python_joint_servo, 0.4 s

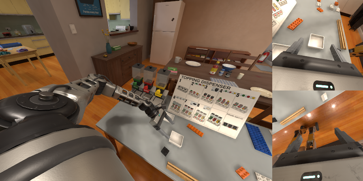R joints 103 78 -98 143 -85 91 -116, 272 -260 260, 0 0 -100, 0 -100 0, 110. L joints 58 53 -97 89 -31 28 -99, 441 120 72, 19 -83 -53, -97 -22 0, 92. Torso joints 474. Base. Head 45 38. Camera 101 61 580, 56 56 -61, 71 -71 0
right.servo_j([1.802, 1.369, -1.714, 2.489, -1.477, 1.584, -2.024])
right.gripper.move(0.110)
left.servo_j([1.010, 0.917, -1.693, 1.556, -0.538, 0.486, -1.723])
left.gripper.move(0.092)
torso.move(0.474)
base.move(0.000, 0.000, 0.000)
head.move(0.786, 0.662)

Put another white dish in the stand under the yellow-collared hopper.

left.servo_j([0.931, 0.840, -1.653, 1.457, -0.525, 0.489, -1.784])
